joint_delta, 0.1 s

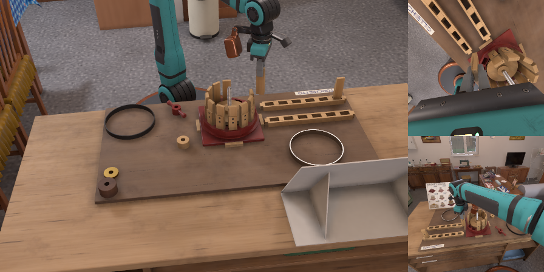R joints -41 -9 106 0 83 149, 437 330 195, 0 1 -100, 95 -32 0, 11. Camera 1721 183 1049, -75 -3 -66, 0 100 -4

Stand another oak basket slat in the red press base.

R544463547494492501489
